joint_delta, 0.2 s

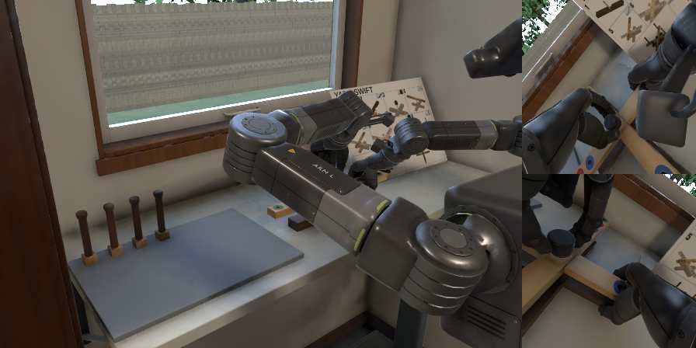R joints 99 45 -89 111 62 -66 69, 539 -118 899, -1 18 -98, 99 10 0, 30, tips 15 23 124, 22 68 125, 4 69 125, -12 68 121, -27 65 109. L joints 116 21 -94 99 74 -73 65, 529 -12 982, 0 1 -100, -95 30 1, 24, tips 17 -26 124, 24 -65 126, 7 -65 125, -10 -43 56, -22 -42 51. Torso joints 204. Base. Camera -246 672 1406, 79 -48 -37, -52 -85 -1

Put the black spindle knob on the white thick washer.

R500500500500500500499485t502534488i499479493m501491496r500496499l500500500 L454550543473607608158485t499485496i498511497m500506498r500500500l500500500 B500500500
